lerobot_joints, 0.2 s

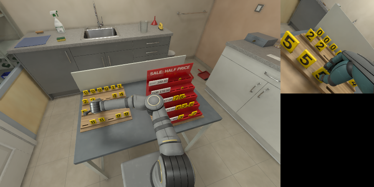R joints 13 82 78 88 -129 70 87, 574 270 51, 16 1 -99, 99 0 16, 4, tips 13 29 104, 18 46 105, 3 47 105. Torso joints 509. Base. Head -17 46. Camera 17 136 703, 67 -20 -72, -28 -96 0
{"j1.pos": 13.3, "j2.pos": 82.5, "j3.pos": 78.1, "j4.pos": 88.2, "j5.pos": -129.0, "j6.pos": 69.8, "j7.pos": 87.2, "grip.pos": 5, "thumb_x.pos": 12.6, "thumb_y.pos": 29.2, "thumb_z.pos": 104.4, "index_x.pos": 18.2, "index_y.pos": 45.7, "index_z.pos": 105.4, "middle_x.pos": 3.1, "middle_y.pos": 46.8, "middle_z.pos": 105.4, "t1.pos": 508.8, "forward.pos": 0.0, "left.pos": 0.0, "turn_left.pos": 0.0, "pan.pos": -16.5, "tilt.pos": 45.8}

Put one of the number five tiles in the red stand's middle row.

{"j1.pos": 13.4, "j2.pos": 82.0, "j3.pos": 78.4, "j4.pos": 88.4, "j5.pos": -128.6, "j6.pos": 70.0, "j7.pos": 86.9, "grip.pos": 0, "thumb_x.pos": 12.5, "thumb_y.pos": 30.5, "thumb_z.pos": 104.2, "index_x.pos": 17.7, "index_y.pos": 43.8, "index_z.pos": 105.0, "middle_x.pos": 3.1, "middle_y.pos": 43.4, "middle_z.pos": 105.3, "t1.pos": 508.8, "forward.pos": 0.0, "left.pos": 0.0, "turn_left.pos": 0.0, "pan.pos": -16.6, "tilt.pos": 45.8}
